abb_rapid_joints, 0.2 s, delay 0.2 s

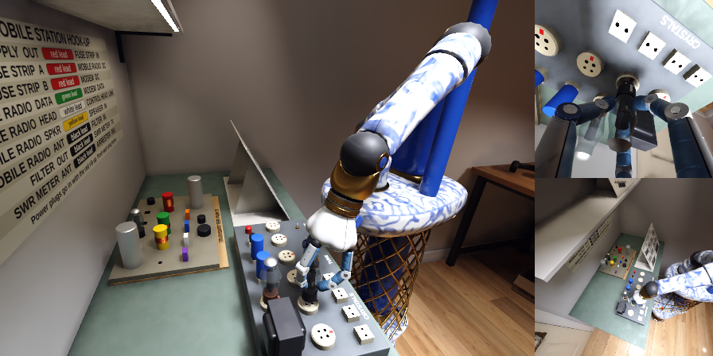R joints -78 43 -54 105 37 38 -66, 491 272 122, 29 -4 -96, 26 96 4, 27, tips 0 -21 146, 19 11 146, -19 10 146. Torso joints 576. Base. Camera 756 566 497, -45 -80 -40, -88 48 3
MoveAbsJ [-77.5,43.2,-53.8,104.9,37.1,38.3,-66.2], vmax, fine, tool0;
g_MoveTo 26.7;
Set_thumb [0.0,-21.0,146.1];
Set_index [18.7,10.6,145.8];
Set_middle [-18.9,10.5,145.8];
Set_torso [576.3];
Set_base [0.0,0.0,0.0];

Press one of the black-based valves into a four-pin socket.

MoveAbsJ [-77.7,43.6,-53.8,105.2,37.3,37.6,-65.7], vmax, fine, tool0;
g_MoveTo 11.1;
Set_thumb [0.0,-6.6,139.8];
Set_index [1.6,-1.3,135.8];
Set_middle [-3.4,1.4,138.5];
Set_base [0.1,-0.1,0.0];
